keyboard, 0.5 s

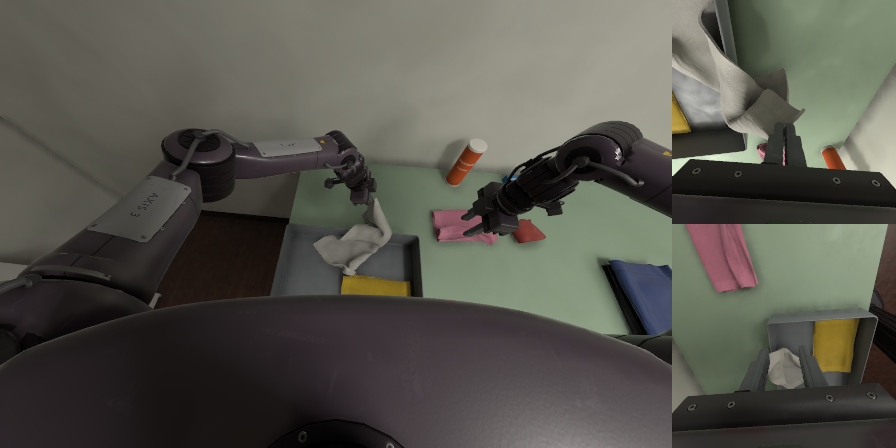R 348 525 273, -14 99 8, -11 6 -99, 36. L 112 642 438, 38 91 15, 12 -21 97, 2. Base. Head 0 62. Camera 846, 0 88 47, 100 0 0

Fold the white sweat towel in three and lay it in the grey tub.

L> a38 f13 w8 j2 x2
